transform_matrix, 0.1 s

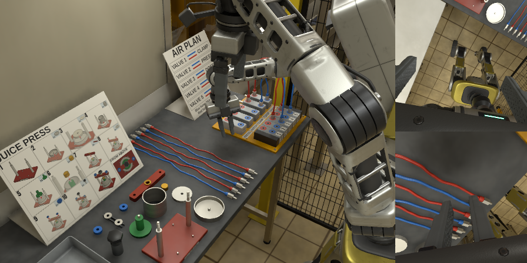R 478 -248 116, -27 11 -96, -82 -56 16, 22. L 361 181 564, 0 0 -100, 0 -100 0, 110. Base. Camera 183 828 952, 28 -75 -60, -93 -36 0
right matrix: 0.513 -0.816 -0.268 0.478 -0.824 -0.555 0.115 -0.248 -0.242 0.162 -0.957 0.116; gripper: 0.022
left matrix: 1.000 0.001 0.001 0.361 0.001 -1.000 0.000 0.181 0.001 0.000 -1.000 0.564; gripper: 0.110
base: 0.000 0.000 0.000

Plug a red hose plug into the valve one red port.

right matrix: 0.639 -0.635 -0.434 0.469 -0.625 -0.758 0.188 -0.193 -0.448 0.151 -0.881 0.105
left matrix: 1.000 0.001 0.000 0.361 0.001 -1.000 0.000 0.182 0.000 0.000 -1.000 0.563
